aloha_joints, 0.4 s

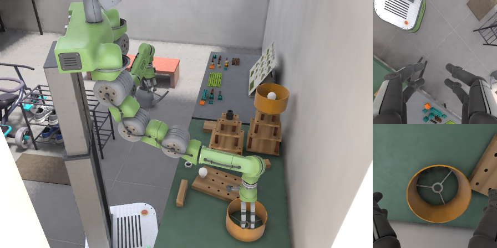R joints 23 23 37 26 148 103 47, 565 -404 122, -1 0 -100, 21 98 0, 126, tips 18 -100 128, 18 102 129, -18 101 129, -18 -102 129. L joints 62 -23 60 77 119 150 -12, 248 515 216, 0 0 -100, -38 93 0, 42, tips 18 29 146, 18 -29 147, -18 -29 147, -18 29 147. Torso joints 781. Base. Camera 150 -1242 1228, 15 79 -59, 98 -18 1
[1.090, -0.404, 1.041, 1.345, 2.071, 2.609, -0.204, 0.33, 0.018, 0.029, 0.146, 0.018, -0.029, 0.147, -0.018, -0.029, 0.147, -0.018, 0.029, 0.147, 0.402, 0.396, 0.640, 0.445, 2.577, 1.801, 0.813, 1.00, 0.018, -0.100, 0.128, 0.018, 0.102, 0.129, -0.018, 0.101, 0.129, -0.018, -0.102, 0.129, 0.781, 0.000, 0.000, 0.000]

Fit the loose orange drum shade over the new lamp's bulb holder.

[1.092, -0.405, 1.041, 1.346, 2.071, 2.609, -0.206, 0.33, 0.018, 0.029, 0.146, 0.018, -0.029, 0.146, -0.018, -0.029, 0.146, -0.018, 0.030, 0.147, 0.378, 0.503, 0.531, 0.401, 2.618, 1.716, 0.774, 1.00, 0.018, -0.101, 0.127, 0.018, 0.103, 0.129, -0.018, 0.102, 0.128, -0.018, -0.102, 0.128, 0.781, 0.000, 0.000, 0.000]
